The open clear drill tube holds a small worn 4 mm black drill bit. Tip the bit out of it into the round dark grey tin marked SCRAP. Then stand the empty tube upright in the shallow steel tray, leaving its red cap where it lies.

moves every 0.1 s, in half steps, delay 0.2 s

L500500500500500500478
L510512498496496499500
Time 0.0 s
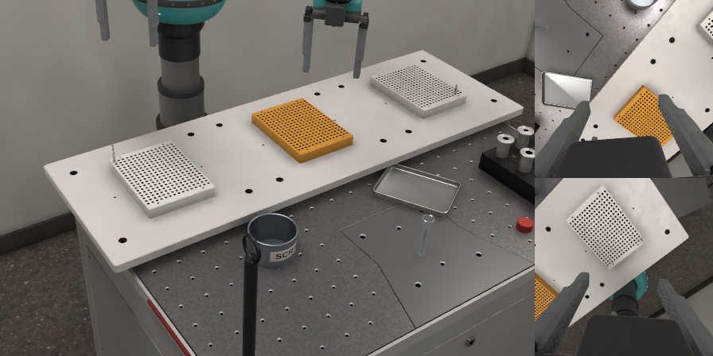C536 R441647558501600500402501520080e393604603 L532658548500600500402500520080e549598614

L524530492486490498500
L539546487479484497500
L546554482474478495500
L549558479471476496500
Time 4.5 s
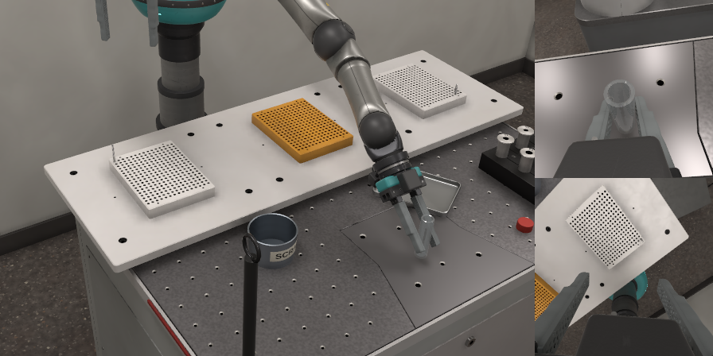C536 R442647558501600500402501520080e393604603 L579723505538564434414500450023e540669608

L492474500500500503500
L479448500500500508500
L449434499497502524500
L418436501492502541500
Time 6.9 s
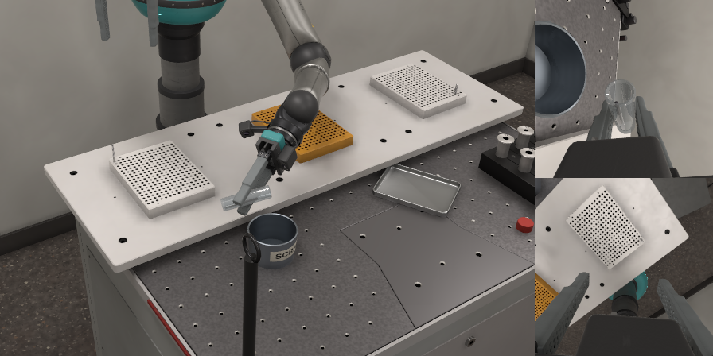C536 R441647558501600500402501520080e393604603 L492702506454540421478408466023e529687619

L495512487508490521500
L494516483510488528500
L492516482510486531500
L492514482511486532500
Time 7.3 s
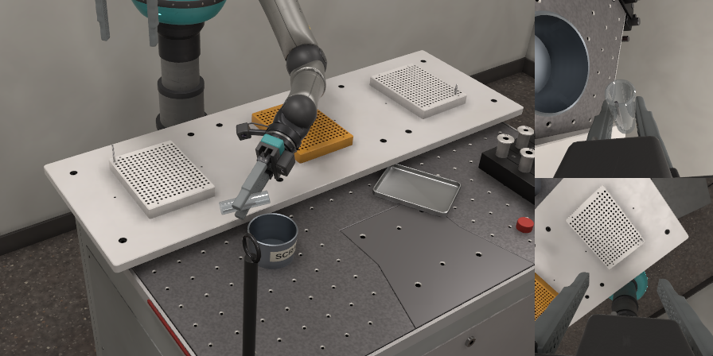C536 R442647558501600500402501520080e393604603 L491705503454538420493408461023e526689618

L494514483511488532500
L496512483511488532500
L496510483511488532500
L498508485511488532500
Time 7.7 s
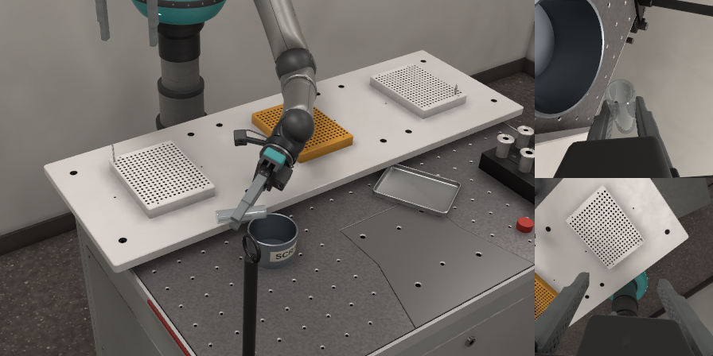C536 R442647558500600500402501520080e393604603 L490708500453533418519413454023e520690616

L499506486511488532500
L501504487511490532500
L504502490511490532500
L505500491511490532500
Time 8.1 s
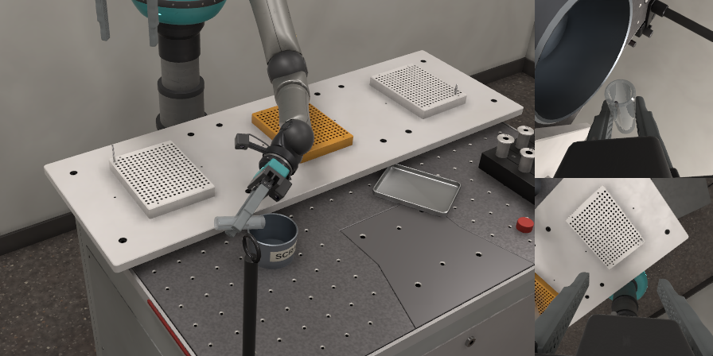C536 R442647558500600500402501520080e393604603 L490709496452529417543425450023e516690613

L507500493511490532500
L507498493511492532500
L508496494511492535500
L508494494511492535500
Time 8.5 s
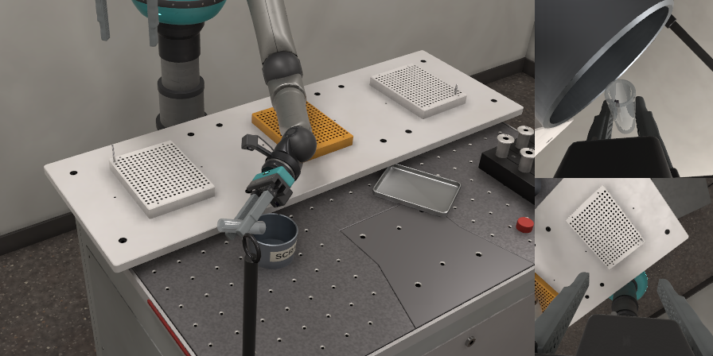C536 R441647558501600500402501520080e393604603 L492709495452524416562442448023e513690612

L510494492511492532500
L510494492511494529500
L508494494508496524500
L504496496505498513500
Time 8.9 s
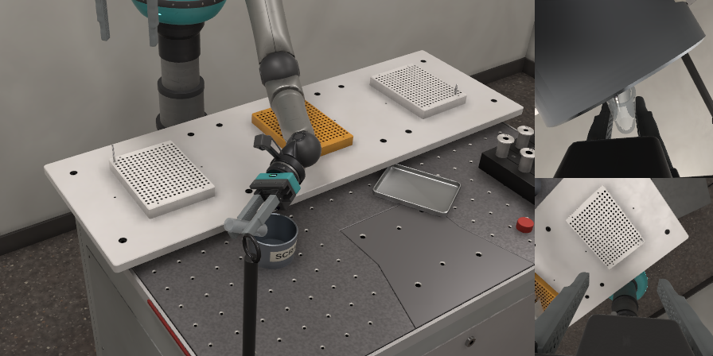C536 R442647558501600500402501520080e393604603 L493708493451519415577464448023e512689610

L501498499502498504500
hold
hold
hold
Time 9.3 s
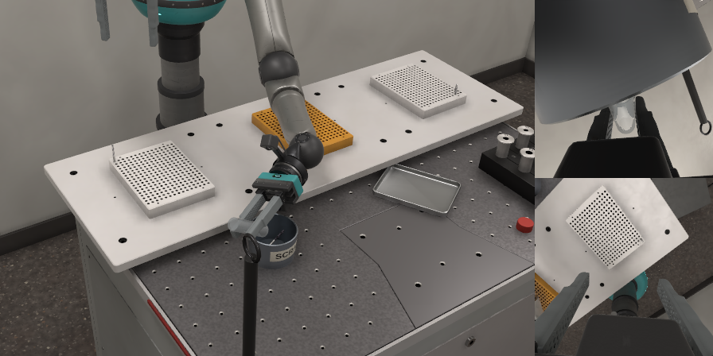C536 R441647558501600500402501520080e393604603 L494707493451518414580470448023e511689610

hold
hold
hold
L504494501495498482500
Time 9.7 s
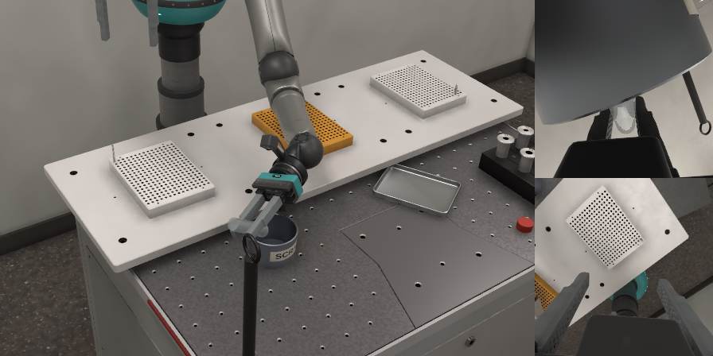C536 R442647558501600500402501520080e393604603 L494707493451518414580469448023e511689610

L511484502490494464500
L522476509486490450500
L530474514485490443500
L542476522486492438500
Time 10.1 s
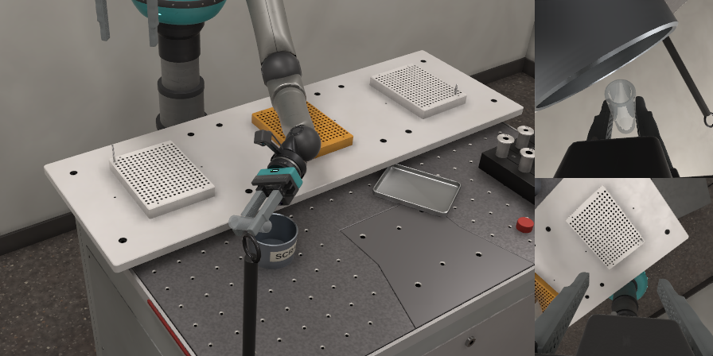C536 R442647558501600500402501520080e393604603 L496704494459523411572449454023e514691614

L552478529490494437500
L561482537494494435500
L570484542497494435500
L579486547500496435500
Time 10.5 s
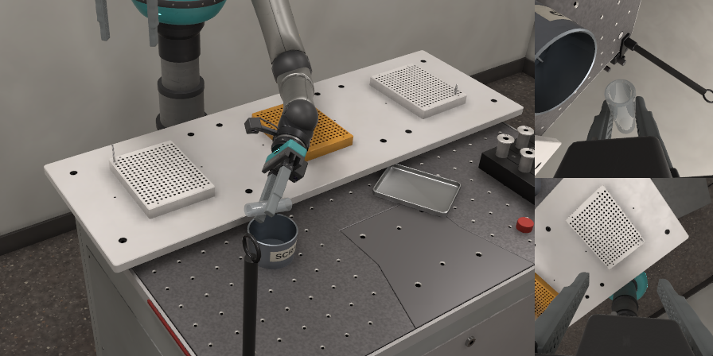C536 R442647558501600500402501520080e393604603 L507699500476531408542418461023e521693621

L583488552501500436500
L587492556504502436500e569476546
L593496561510502436500e572468549
L599498564514502437500e573462551
